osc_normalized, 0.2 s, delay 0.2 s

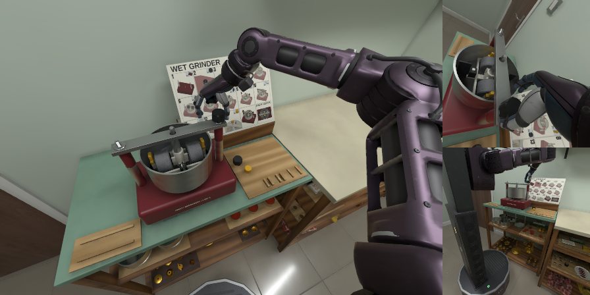R 537 -46 1108, 0 0 -100, 35 94 -1, 64, tips 13 0 104, 20 77 105, 5 77 105, -8 34 53, -18 32 48. Base. Head -8 46. Camera 132 -14 1395, 69 -9 -72, -14 -99 0

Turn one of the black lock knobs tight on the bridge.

[0.028, 0.103, 0.003, 0.000, 0.000, 0.000, -0.51, 0.000, 0.017, 0.004, 0.000, 0.000, 0.000, 0.000, 0.000, 0.000, 0.000, 0.000, 0.009, 0.000, 0.000, 0.000, -0.001, -0.001, 0.001, 0.000, 0.000]
